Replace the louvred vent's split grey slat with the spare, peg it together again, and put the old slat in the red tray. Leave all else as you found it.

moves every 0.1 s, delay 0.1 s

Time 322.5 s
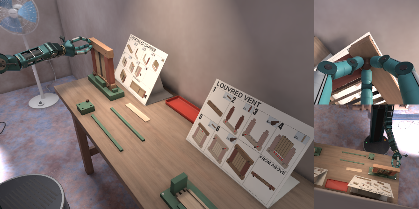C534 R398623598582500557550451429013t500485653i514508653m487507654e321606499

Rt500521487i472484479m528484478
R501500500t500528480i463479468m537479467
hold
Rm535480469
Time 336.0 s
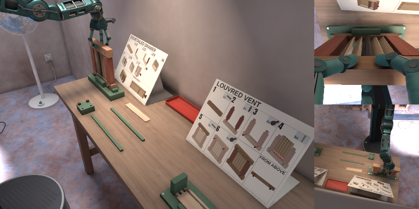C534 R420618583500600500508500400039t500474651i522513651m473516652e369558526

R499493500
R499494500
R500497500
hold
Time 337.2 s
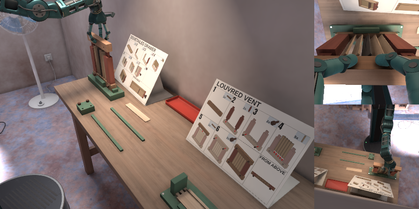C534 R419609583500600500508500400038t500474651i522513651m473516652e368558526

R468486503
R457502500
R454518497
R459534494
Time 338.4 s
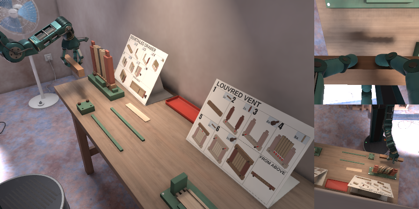C534 R380643572499600500508500400038t500474651i522513651m473516652e337598510

R487551482500499500500
R489547484
R490542486501500501500
R493535490
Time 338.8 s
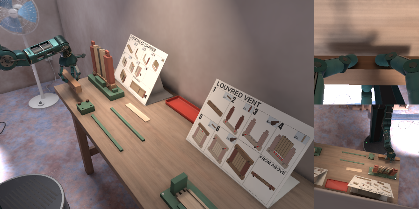C534 R374664565499600500509500400038t500474651i522513651m473516652e330603502

R495528493500500501500
R498520497
R499515499
R500511500
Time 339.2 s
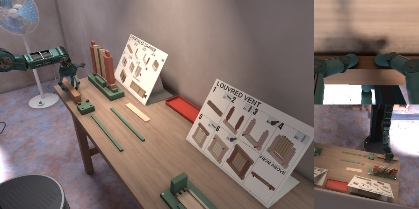C534 R373675563498600500509500400038t500474651i522513651m473516652e329604500

R500508500
hold
hold
hold
hold
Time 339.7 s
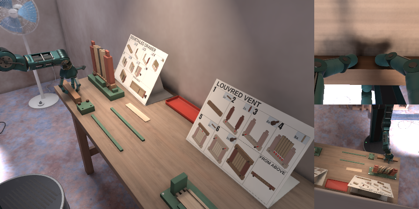C534 R373678563498600500509500400038t500474651i522513651m472516652e330604501

R500500500t500501500i497498499m509495497
Rt500496501i502501500m504498499
Rt500491501i508504501m498501500
Rt500490501i509505501m496502500
Rt500492501i509505501m496502500
Rt500497501i505503501
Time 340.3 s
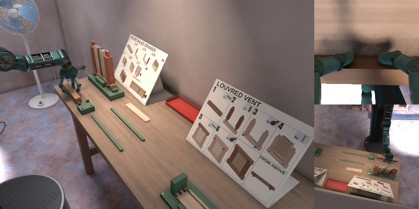C534 R373678563498600500509501400051t500465652i528516652m470517653e330604501

hold
hold
R499493500
R500480500i499500500
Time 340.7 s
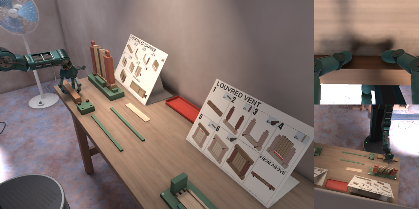C534 R373678563498600500509500400057t500464653i532518653m468518653e330604501

R503467502501501500500
R508458504502502500500
R514453507503503500500
R519452510504504499500
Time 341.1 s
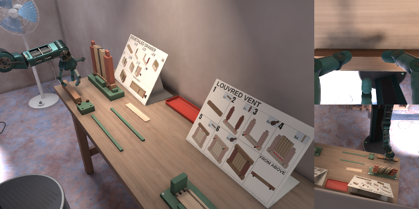C534 R375663564498600503507503400056t500464653i531518653m468518653e329604500

R522454511504504499500t500506500i495497500m505497500
R523454511504504499500
R523454511504504500500
R524455511504504500500t500506498i493496498m507496498
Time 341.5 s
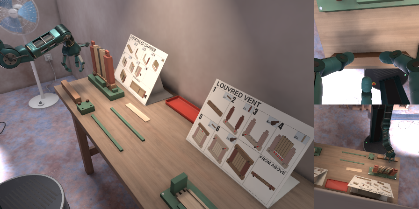C534 R384643569500600509501509400047t500469653i528516653m472516653e334601503

R525455511504505499500t500500499i499500500m501500500
R526455512504505499500t500499500
R527456511504505500500
R527457511504505500500
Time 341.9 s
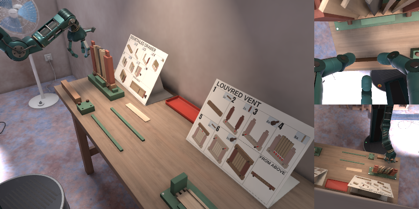C534 R395624574502599515494515401043t500470652i526515652m474515652e343595508

R530461513504505500500
R534467517504505499500
R537478519505506499500
R536493519504505500500
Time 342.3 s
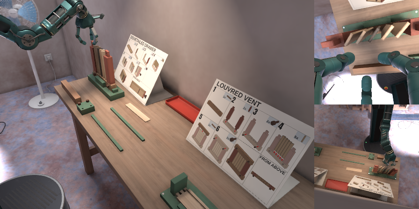C534 R408609580503598521487521403044t500469652i526515652m474515652e354585514

R528507514503504500500
R515517508
R505517502
R500509500
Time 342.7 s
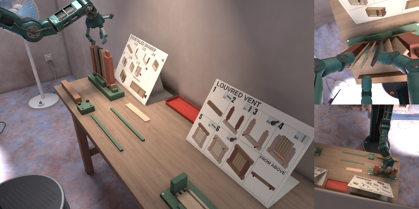C534 R418613585504597523482524404044t500469652i526515652m474515652e361577517

hold
hold
R500501500
hold
